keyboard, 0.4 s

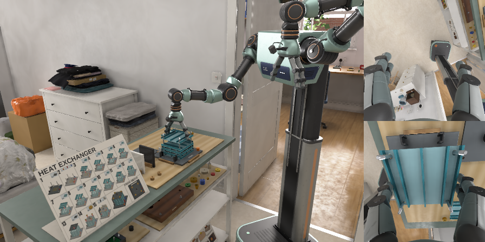R -46 625 1521, 0 100 0, -81 0 58, 126, tips 0 -74 146, 12 70 146, -12 70 147. L 370 224 1035, 0 100 0, -35 0 94, 126, tips 0 75 145, 12 -74 147, -12 -74 147. Base. Camera 759, -1 33 94, 100 3 0

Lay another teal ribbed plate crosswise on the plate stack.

R> f26 x14
